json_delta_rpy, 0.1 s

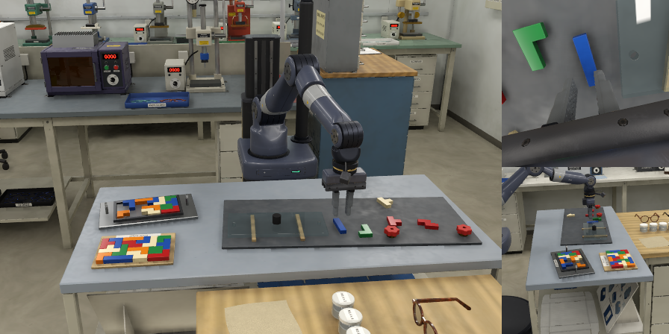R 671 123 55, 0 0 -100, 3 -100 0, 24. Base. Camera 1923 -259 716, -92 9 -38, 10 99 0

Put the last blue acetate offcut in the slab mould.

{}
